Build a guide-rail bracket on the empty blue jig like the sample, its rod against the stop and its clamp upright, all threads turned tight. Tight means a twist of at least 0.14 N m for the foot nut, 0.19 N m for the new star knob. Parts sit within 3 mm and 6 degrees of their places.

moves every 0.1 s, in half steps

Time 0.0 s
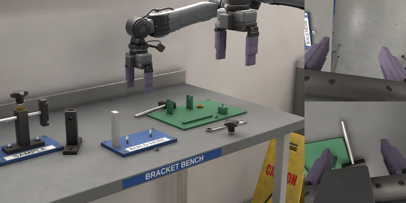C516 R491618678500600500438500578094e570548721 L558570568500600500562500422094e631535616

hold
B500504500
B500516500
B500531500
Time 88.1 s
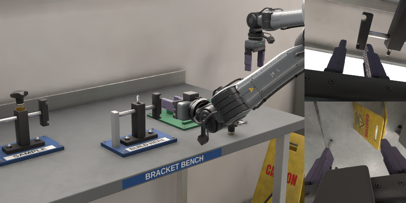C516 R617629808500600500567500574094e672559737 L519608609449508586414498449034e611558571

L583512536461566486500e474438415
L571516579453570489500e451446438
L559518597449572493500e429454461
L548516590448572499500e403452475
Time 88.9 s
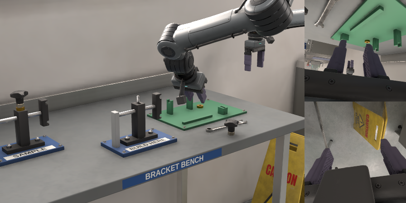C516 R616629808500600500567500574094e672559737 L540615641532574559415496552034e576536559

L517512562458566528500
L515512568461570533500
L515512575467572539500e429508606
L510510578472572543500e430492608
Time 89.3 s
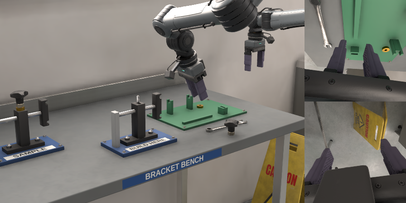C516 R616629808500600500567500574094e672559737 L544618657530594519454497589034e558537579

L505508581479570546500e434482608
L505508588484570547500e445480610
L507512596491572547500e456478609
L508514605499572548500e470480605
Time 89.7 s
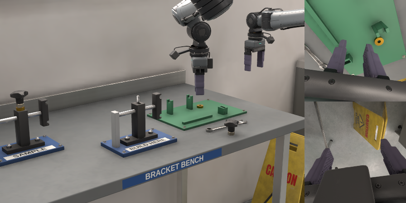C516 R616629808500600500567500574094e672559737 L544620677499600501508499600034e545533603

L510518594503562540500e490496581
L516520577506548529500
L514516543505528516500
L507506515
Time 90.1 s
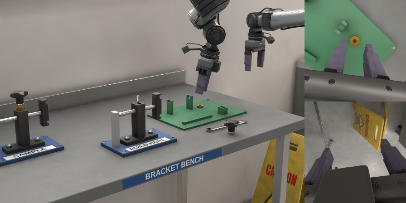C516 R617629808500600500567500574094e672559737 L547623691481598507537500593034e545533616

L498502501501500502500
hold
L502502499
L502510499
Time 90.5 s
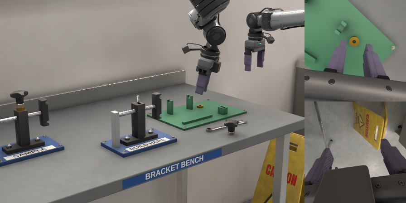C516 R616629808500600500567500574094e672559737 L547624691480598507537500593034e545533616

L499524498
L499538498
L499548498
L500546500
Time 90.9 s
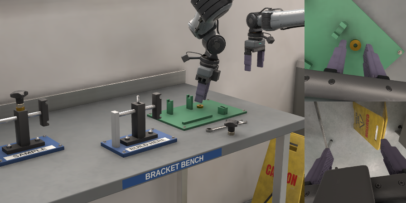C516 R616629808500600500567500574094e672559737 L546633691481598507537501593034e547536616

L500536500
L500524500
L500514500
hold
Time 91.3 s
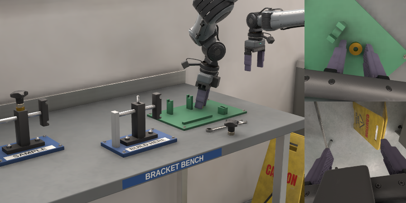C516 R616629808500600500567500574094e672559737 L546637691481598507537500593034e548537617

hold
L500500500500500500466
hold
hold
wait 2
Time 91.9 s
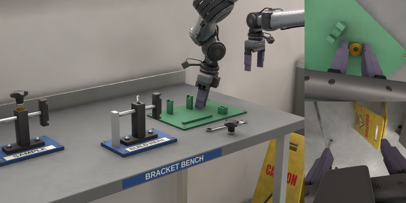C516 R616629808500600500567500574094e672559737 L546637691481598507537500593022e548537617

hold
hold
hold
L497470499
L495436496
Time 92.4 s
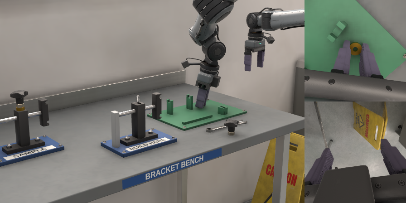C516 R617629808500600500567500574094e672559737 L547635691481598507537500593021e548537617

L488406484
L484390470
L471388452e465440454
L460398438e455414445
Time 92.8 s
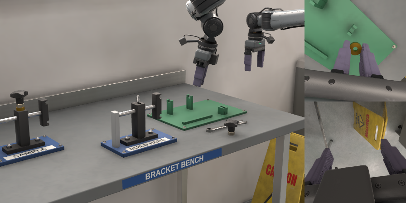C516 R617629808500600500567500574094e672559737 L543612685480598508537500593021e541527609

L452414421e457394433
L447428408e476406414
L443442401e499428398
L441454398e515442393
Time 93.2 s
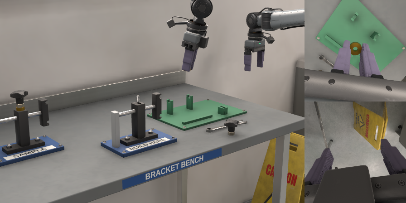C516 R616629808500600500567500574094e672559737 L531596666480598507537500593021e536508591

L437464396e526446396
L435472392
L435480392
L435488392
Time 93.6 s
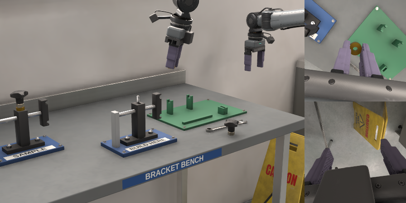C516 R616629808500600500567500574094e672559737 L517589642481598507537500593021e543497569

L434496391
L434502391
L435508392
L437514396
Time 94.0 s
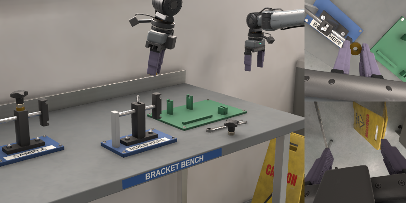C516 R616629808500600500567500574094e672559737 L503590618481598507537500593021e551489557

L448524415
L463528438
L481520469
hold
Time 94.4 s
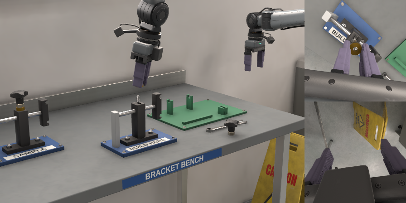C516 R616629808500600500567500574094e672559737 L494595604481598507537500593021e553488555

L500500500
hold
L500500500
L498506501
L497512502
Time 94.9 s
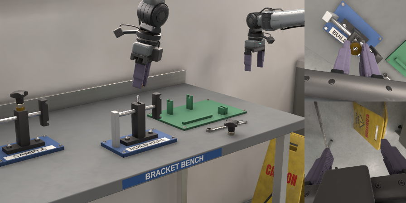C516 R616629808500600500567500574094e672559737 L494595604481598507537500593021e553488556

L496518505
L495522503
L497520502
L498516501
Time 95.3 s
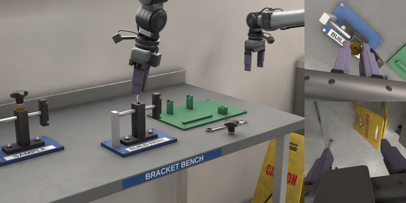C516 R616629808500600500567500574094e672559737 L493599605481598507537500593021e551490557

L500512500
L500510500
L500508500
L500506500
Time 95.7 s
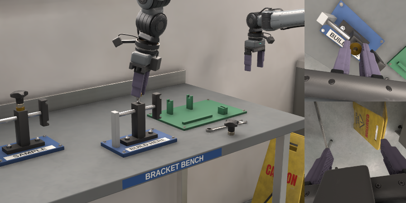C516 R616629808500600500567500574094e672559737 L493602605481598507537500593021e551491558

hold
hold
hold
L500504500
L500510500
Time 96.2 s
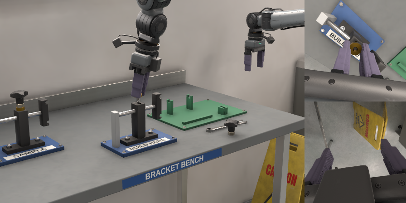C516 R616629808500600500567500574094e672559737 L493602605481598507537500593021e551491558

L502518499
L502520499
L499518498
L499512498
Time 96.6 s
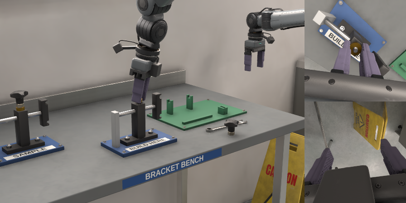C516 R616629808500600500567500574094e672559737 L493606605481598507537500593021e550493559

hold
hold
hold
L500500500500500500510
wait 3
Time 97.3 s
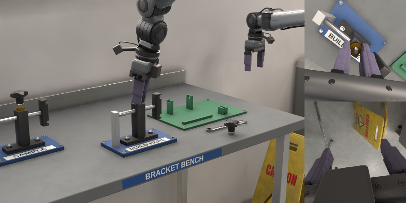C516 R616629808500600500567500574094e672559737 L493607605481598507537500593022e550493559

hold
hold
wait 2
L500474500
L509450504500500500504
